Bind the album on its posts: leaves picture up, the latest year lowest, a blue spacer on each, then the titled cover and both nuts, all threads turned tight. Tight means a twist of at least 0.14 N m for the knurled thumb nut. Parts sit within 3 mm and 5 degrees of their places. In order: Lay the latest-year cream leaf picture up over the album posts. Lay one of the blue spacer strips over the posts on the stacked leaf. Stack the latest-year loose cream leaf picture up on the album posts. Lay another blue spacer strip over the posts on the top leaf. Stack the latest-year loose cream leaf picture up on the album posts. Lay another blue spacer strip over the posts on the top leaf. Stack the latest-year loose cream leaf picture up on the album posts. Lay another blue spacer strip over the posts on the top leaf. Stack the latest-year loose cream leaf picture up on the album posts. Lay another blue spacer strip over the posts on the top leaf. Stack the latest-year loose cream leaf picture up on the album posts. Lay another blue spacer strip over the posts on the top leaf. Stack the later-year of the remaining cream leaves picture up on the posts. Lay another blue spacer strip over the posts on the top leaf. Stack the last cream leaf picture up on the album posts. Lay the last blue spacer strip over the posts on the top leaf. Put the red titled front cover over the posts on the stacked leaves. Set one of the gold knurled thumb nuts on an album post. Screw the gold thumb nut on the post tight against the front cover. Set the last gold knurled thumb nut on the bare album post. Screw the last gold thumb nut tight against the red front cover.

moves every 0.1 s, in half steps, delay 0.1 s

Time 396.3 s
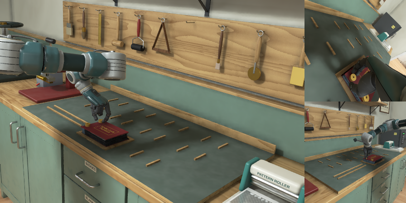C518 R452632593501600500596499473027t515527624i524569625m506570625r490542558l478540553e471560535

R498498494500404500500m500499500r500499505l501498503
R498498494500404500500r500499505l501498503
R499498496500404500500t500499501r500500502e529478414
R499500496500404500500r500500501l500500501
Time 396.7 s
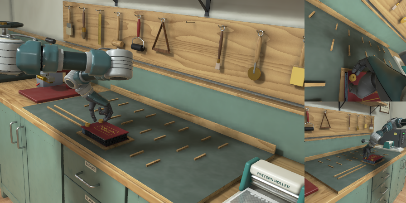C518 R453632592501600501589499547030t515525624i523570625m506570625r490540565l479538558e479554517

R499498498500404500500r500500501l500501501
R499498498501404502500
R502498499501408502500l500501501
R502500499502416501500e505482453
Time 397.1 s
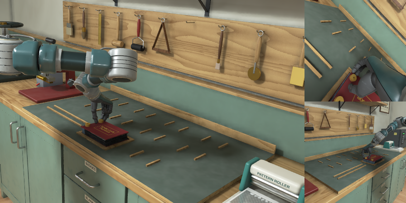C518 R453632592501600501540499592031t515524625i523570625m506570625r490540566l479539559e482551501

R502500499502424501500
R502500499501436502500
R502498501500444500500
R501498502502450499500
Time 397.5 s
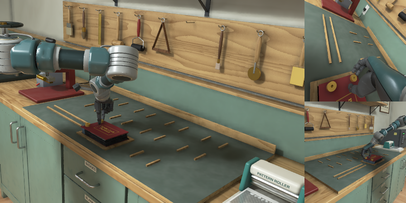C518 R454632592499600501490499600031t515524625i523570625m506570625r490540566l478539559e482548498

R501498502502450499500
R500500500500448500500e500510508
R500498500499446498500
R498500499500444500500
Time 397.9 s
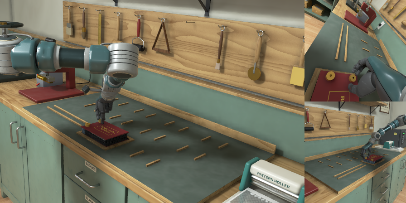C518 R455632593499600501456498590031t515524625i523570625m506570625r490540566l478539559e482549500

R496498501500436500500
R496500501500420500500
R496500501500408500500e489542562
R497500503500402500500
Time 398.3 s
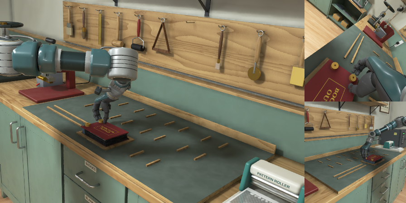C518 R454632593499600501419498558031t515524625i523570625m506570625r490540566l478539559e481553508

R498500501498402501500
R496496501500402500500e472512591
R496498501498402501500
R498498501499402498500
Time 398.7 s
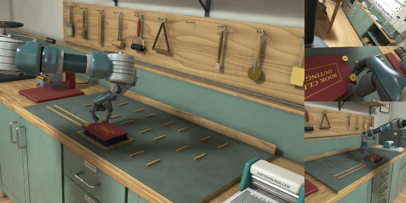C518 R454632594497600500400497503031t515524625i523570625m506570625r490540566l478539559e477557520

R498498501499402498500e460504584
R498498499499402498500e459492581
R498496499499402498500
R498496499499404498500e464488556
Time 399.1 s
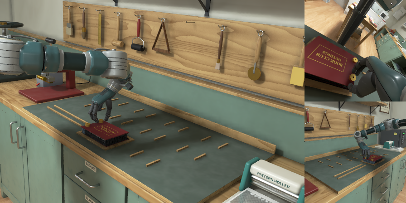C518 R453632594497600499426497432031t515524625i523570625m506570625r490540566l478539559e468557540

R498498499499416496500
R498498499499440496500
R498498499499466498500
R499498498500486500500
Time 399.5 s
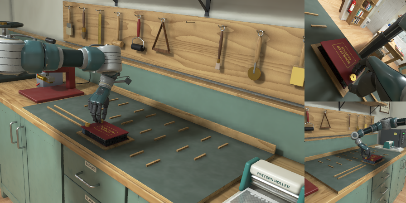C518 R453632594499600498467498406031t515524625i523570625m506570625r490540566l478539559e465556545

hold
hold
hold
R498500499499504498500t500506500i500496500m500495500
R497502497500508500500t500511500i500491500m500490500
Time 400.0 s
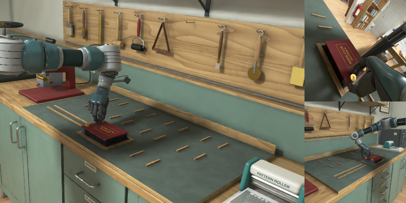C518 R453632594499600498473498404031t515524625i523570625m506570625r490540566l478539559e464556546

R497502497500512500500t500506499i500490500m500493500
R499500498500518500500t500505500i500496500m500495500
R498498501502528499500t500503499i500501500m500499499
R500500500502542499500t501509497i499499499m500496498r500500497l500500498e510502485
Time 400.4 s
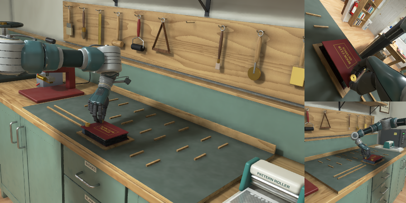C518 R453632594499600498463497407016t515531625i524563626m506563626r490540566l478539559e465557544

R499500498502570499500t502513496i499495498m500493497l501500497
R499500498500596500500t502512496i499494498r500500497e530504452
R501500496500608500500i499493498m499493497r500500497l501501498
R499498496502610499500r500500497l501500498
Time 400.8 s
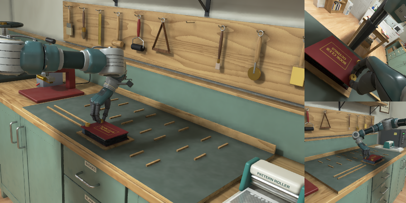C518 R453632594498600499421498439014t515534624i524564625m507562625r490540563l479539556e471557535

R499498496502612499500r500500497l500500498e544496406
R499498496502612499500r500500497l500500498
R496498495502612499500
R496498495502612499500t502511497r500501497l500501498e528484400
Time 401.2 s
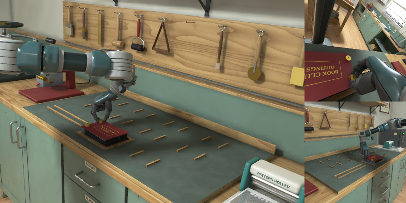C518 R454632593498600500401498512013t515534624i524563625m506561624r490540559l479540554e479556516

R496498495502604501500
R496498495502594499500e512476434
R494498495502582499500m500495498r499501499l500501499
R493498498502566499500
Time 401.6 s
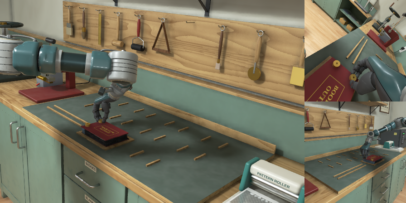C518 R455632593499600501432499574013t514534624i524563625m505561624r490541557l479541552e482551501

R493498498502556499500
R495496497500550500500t503512496r500502499e503482489
R493496498501550502500
R493496498501552502500
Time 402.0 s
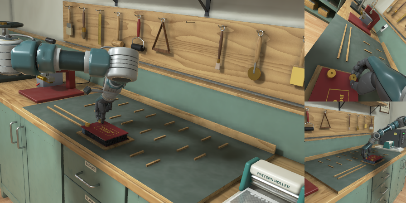C518 R454632593500600501462499593013t514534624i524563625m505561625r490542556l478542551e482549498

R493498496500554500500
R493496498500554500500
R493496498500556500500
R493496498500568500500t505511497i498493498e498508523
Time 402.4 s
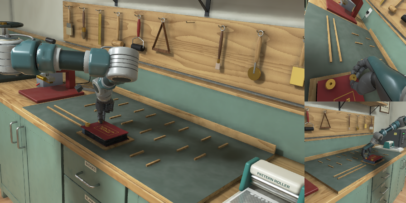C518 R454633592500600502498498600013t514534624i524563625m505562625r490543556l478542551e482550497

R491496498499582498500
R494496500499596498500
R494498500500606500500
R494498502499612498500e479514602
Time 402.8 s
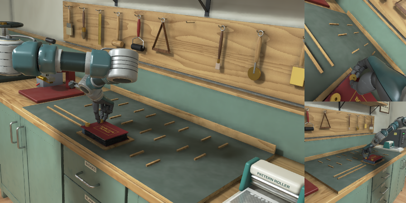C518 R454632592500600502558498582013t515534624i523563625m505562625r490543556l478542551e481553508

R494498502498614499500
R494496502498614499500
R496496501498614499500e460526593
R497496503498612499500
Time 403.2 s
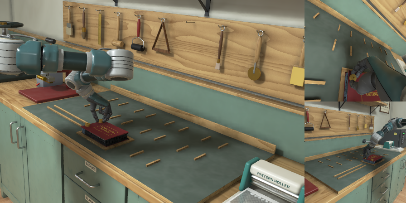C518 R453633592501600501598499517013t515534624i523563625m505562625r490543556l478542551e474557528

R497496503498614499500e460528570
R496496501498596499500
R496496499498566499500
R496496499498534501500
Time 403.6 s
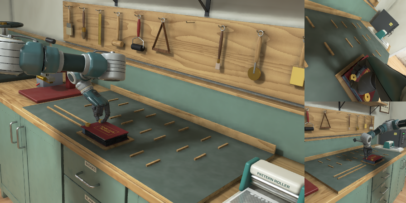C518 R453633593502600499586498450013t516534624i523563625m505561625r490543556l478542551e468562539

hold
R496496499500504500500t501511497i499492497
hold
hold
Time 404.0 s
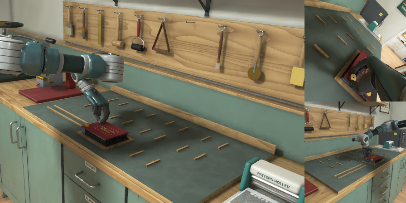C518 R453633593501600499581498441013t516535624i524564625m505561625r490543556l478542551e468563539

hold
R497494497500498500500t501505498i499496499m500497499
R497494497500496500500t500499500i500499500m500499500
R498494499500492500500i500501500m500501500
R498496499500488500500t500499500i500501500m500502500
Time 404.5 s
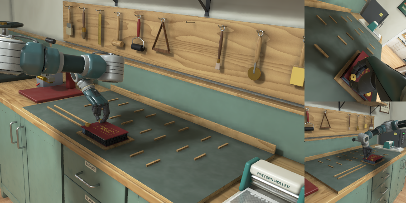C518 R453632593501600499582499443016t516533624i524565625m505563625r490543556l478542551e468562539

R498496499500476500500t500498500i500502500m500502500
R497498497500462500500t500497500i500502500m500503500e509486489
R499500496500440500500t500492500i500506500m500507500r500498503l500499501
R499498496500418500500i500505500m501507499r500499503l500498505
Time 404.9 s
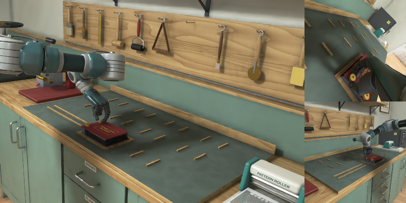C518 R453632593501600500594499467023t515529624i524569625m505567625r490543557l478541551e470560536

R498498494500406500500i500502500m501503500r500498506l500499504e531478443
R498498494500404500500t500498500i500499500r500500504
R499500496500404500500r500500502l501500502
R497500497500402500500r500500502e532476416
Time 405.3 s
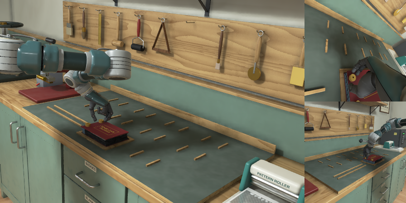C518 R453632592501600500597499524031t515525624i524571625m506570625r490541562l478540556e475557527

R499498496500402500500l500500502
R499498496500404500500r500500502l500500502
R499498498501404502500r500500502
R500498500502406501500
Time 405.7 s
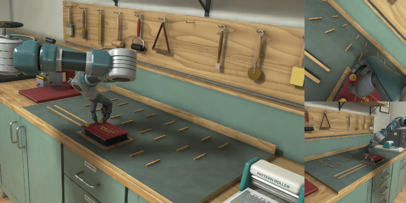C518 R453632592501600500560499580031t515524624i524570625m506570625r490541564l478540558e481553510

R502498499502414501500r500499501l500500501e507484444
R501500498501422502500r500499501
R502498501501430502500l501499501
R502500501502440499500
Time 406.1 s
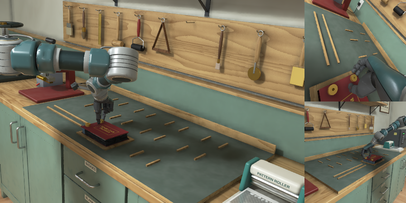C518 R454632592500600501499499600031t515524624i524570625m506570625r490540566l478539559e482549497

R502498501502448499500
R500500500500452500500
R500498500500450500500
R498500501499446498500
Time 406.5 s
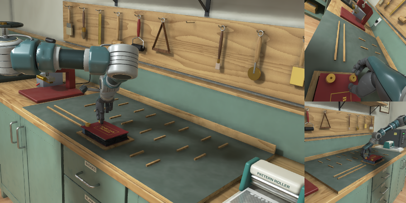C518 R454632593499600501464498593031t515524624i524570625m506570625r490540566l479539560e482547499

R498500501500444500500
R496500501500440500500
R498498501500426500500e494542529
R496498501500412500500
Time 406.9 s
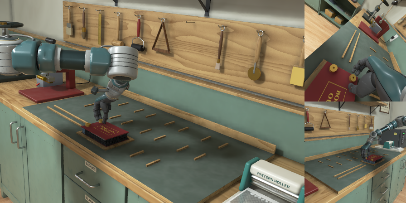C518 R454632593499600501434498575031t515524624i524570625m506570625r490540566l479539560e482549502

R498500499498404501500
R497498503500402500500
R497498503500402500500e474514591
R496498501500402500500
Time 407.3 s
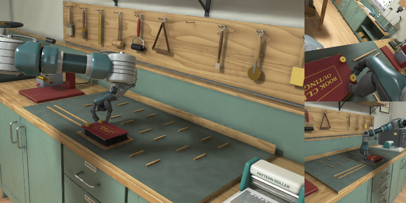C518 R454632594498600500400497509031t515524624i524570625m506570625r490540566l479539560e478557519

R498498501499402498500
R498498499498402499500e460504584
R496498499498402499500e457494583
R496496501499402498500
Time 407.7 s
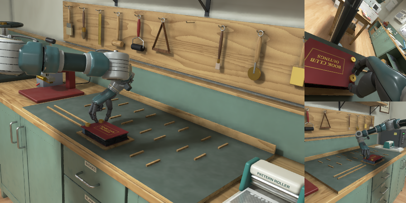C518 R453632594497600499412497452031t515524624i524570625m506570625r490540566l479539560e473559531

R498498501499402498500e461492561
R498498499499408498500
R498498499499430498500
R498496499499456498500
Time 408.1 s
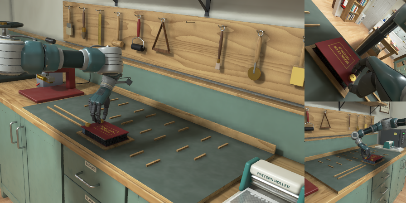C518 R453632594498600498464498407031t515524624i524570625m506570625r490540566l479539560e465557545

R499498498499480498500e491494513
hold
hold
hold
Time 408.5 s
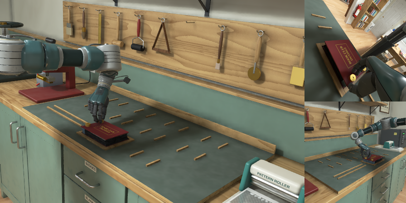C518 R453632594499600498472498404031t515524624i524570625m506570625r490540566l479539560e464555546

R498500499500504500500t500505500i500494500m500494500
R498502499500508500500t500510500i500489500m500489500
R498500499500512500500t500504499i499498499m500498499
R499500498502518499500t500499500i500499500m500499500
R500500500502528499500t500502500m500499500
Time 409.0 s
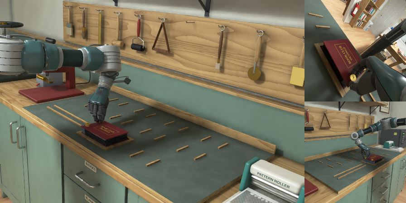C518 R453632594499600498468497405017t515531624i524564626m506563625r490540566l479539560e464556546

R499500498500542500500t500502500i500501500m500501500
R499498498500570500500t500504501i500501500m500501500e518506474
R499500498502594499500t500501500i499497499m500498499
R501500496502608499500t501508497i499493498m500494498r500500498l500500498
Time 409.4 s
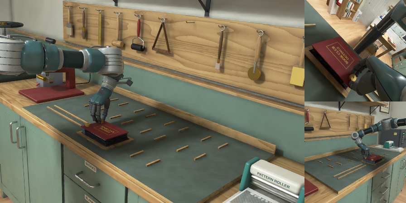C518 R453632594498600498441498419018t515532624i524566625m506565625r490540566l479539560e467557542

R498500494502612499500t501515494i498489497m500491496r500500497l500500497e545500418
R501500496500612500500t503518494i499489497m499491497r500500497l501500497
R499498496502612499500t504518494r500500497l501501497
R498498494502612499500r500500497e535486396
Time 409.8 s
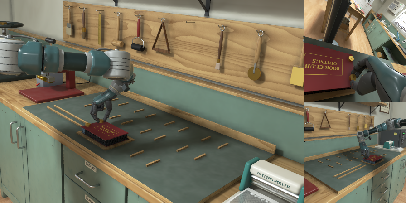C518 R454632594498600499400498492012t513535623i524563625m506561624r490540563l479539557e477557521

R496498493502612499500i498489497r500500497l500500498
R496498493502604501500r500500497l500500498
R494498493502596499500e513478430
R494498495502582499500t505517494r500501498l500501498e508472450
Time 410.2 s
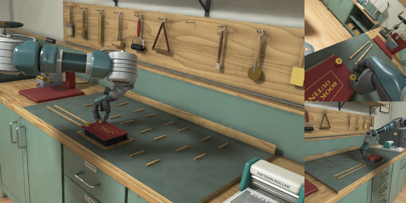C518 R455632593498600500417498556011t513535623i525562625m505560624r490540560l479540554e481554507

R493496496502566499500
R493496496502556499500
R493496496502552499500t506517494r499501499l500501499
R491496496502550499500e504488491
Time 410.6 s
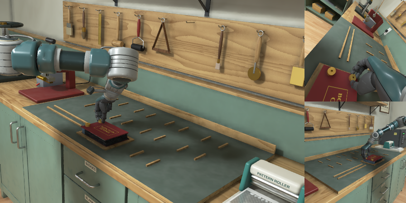C518 R455632593499600501455498589011t513535623i525562625m505560624r491541558l479541552e482550499

R491496496500550500500
R489496497499552498500i497489496r500501499
R491498496499552498500
R491498496499554498500
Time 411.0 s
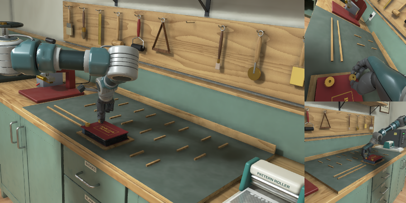C518 R455632592499600502495498600011t513535623i524562625m505560624r490542557l478541551e482550497

R489498499500568500500
R489498499499582498500e496510545
R489496499499596498500e492512567
R490496501499604498500e486514587
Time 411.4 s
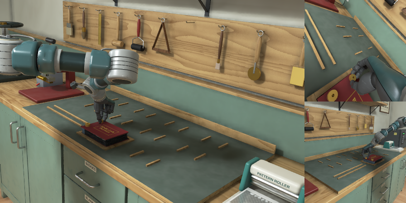C518 R454633592500600501537499593012t514535623i524563625m505560625r490542556l478541551e482552501

R490496503501610498500e479518600
R490496503499612498500e470518606
R493496504499612496500e463522604
R493496506499612496500e460528593
